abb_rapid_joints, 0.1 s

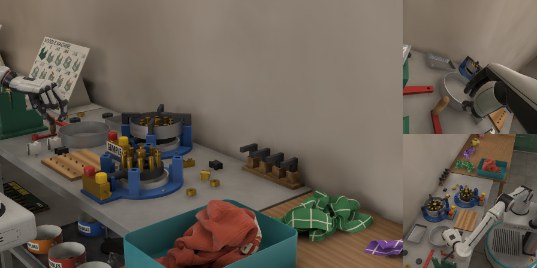R joints -60 58 51 -94 118 76, 580 476 888, 25 -29 -92, 61 -69 38, 20, tips 21 46 177, 34 87 178, 9 87 178, -15 57 94, -30 55 84. Torso joints 437. Base. Camera -455 -1437 1513, 64 70 -31, 74 -68 -1
MoveAbsJ [-60.3,58.4,50.8,-94.4,117.8,76.4], vmax, fine, tool0;
g_MoveTo 19.8;
Set_thumb [21.4,45.8,176.8];
Set_index [33.8,86.8,178.4];
Set_middle [9.0,87.0,178.0];
Set_ring [-14.6,56.9,93.8];
Set_little [-30.5,55.2,84.2];
Set_torso [436.5];
Set_base [0.0,0.0,0.0];

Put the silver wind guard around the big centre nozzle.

MoveAbsJ [-60.7,58.7,51.9,-93.3,113.1,79.3], vmax, fine, tool0;
Set_thumb [21.2,45.7,176.6];
Set_index [33.8,86.9,177.8];
Set_middle [9.0,86.9,178.0];
Set_ring [-14.7,57.0,94.0];
Set_little [-30.1,55.2,84.3];
